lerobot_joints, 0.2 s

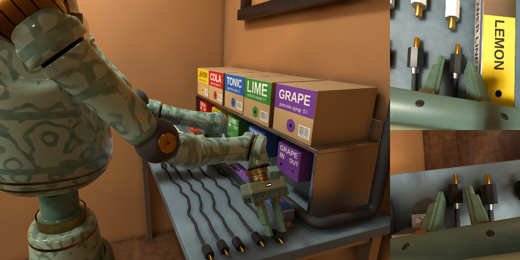R joints 37 -4 -20 47 11 -107 138, 514 -245 825, 5 -54 -84, -99 -11 1, 31. L joints 38 -2 -23 47 12 -105 136, 523 247 825, 8 53 -84, 99 -15 0, 31. Torso joints 439. Base. Camera 150 -733 1253, 29 91 -28, 95 -31 -1
{"right_j1.pos": 37.0, "right_j2.pos": -3.5, "right_j3.pos": -20.1, "right_j4.pos": 47.3, "right_j5.pos": 10.8, "right_j6.pos": -107.3, "right_j7.pos": 138.2, "right_grip.pos": 28, "left_j1.pos": 37.8, "left_j2.pos": -2.2, "left_j3.pos": -22.9, "left_j4.pos": 46.6, "left_j5.pos": 12.2, "left_j6.pos": -104.9, "left_j7.pos": 136.2, "left_grip.pos": 28, "t1.pos": 439.1, "forward.pos": 0.0, "left.pos": 0.0, "turn_left.pos": 0.0}

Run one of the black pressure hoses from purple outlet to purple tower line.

{"right_j1.pos": 37.6, "right_j2.pos": -3.4, "right_j3.pos": -20.7, "right_j4.pos": 45.0, "right_j5.pos": 10.5, "right_j6.pos": -105.0, "right_j7.pos": 138.0, "right_grip.pos": 28, "left_j1.pos": 38.3, "left_j2.pos": -2.0, "left_j3.pos": -23.5, "left_j4.pos": 44.3, "left_j5.pos": 11.8, "left_j6.pos": -102.4, "left_j7.pos": 135.9, "left_grip.pos": 28, "t1.pos": 439.2, "forward.pos": 0.0, "left.pos": 0.0, "turn_left.pos": 0.0}
